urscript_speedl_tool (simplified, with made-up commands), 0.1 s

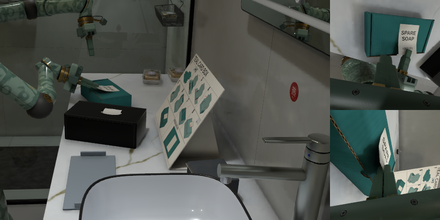R -259 578 1697, 93 35 12, 32 -93 19, 0. L -295 472 1824, 21 93 -29, 36 -35 -87, 0. Base. Camera 658, 2 37 93, 100 -5 0

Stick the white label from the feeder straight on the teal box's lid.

right: speedl(in_tool([0.001, 0.003, 0.006, 0.00, 0.00, 0.00]), a=5)
right: rq_move(255)
left: speedl(in_tool([0.036, 0.059, 0.076, 0.10, 0.00, -0.08]), a=5)
left: rq_move(255)
set_base([0.000, 0.000, 0.00])
